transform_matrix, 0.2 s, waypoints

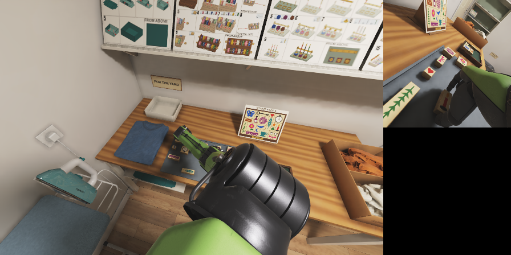R 358 -462 34, 0 1 -100, -88 -48 0, 38, tips 15 11 125, 15 83 126, 7 44 74, -10 40 66. Base. Head -52 49. Camera 99 -62 828, 41 -52 -75, -78 -62 0
matrix: 0.483 -0.875 -0.004 0.358 -0.875 -0.483 0.009 -0.462 -0.010 -0.001 -1.000 0.034; gripper: 0.038; thumb: 0.015 0.011 0.125; index: 0.015 0.083 0.126; middle: 0.007 0.044 0.074; ring: -0.010 0.040 0.066
base: 0.000 0.000 0.000
head: -0.901 0.851

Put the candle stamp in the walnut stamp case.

matrix: 0.483 -0.875 -0.005 0.358 -0.875 -0.483 0.008 -0.462 -0.009 0.000 -1.000 0.034; gripper: 0.032; thumb: 0.015 0.015 0.125; index: 0.015 0.079 0.126; middle: 0.007 0.044 0.073
head: -0.898 0.851
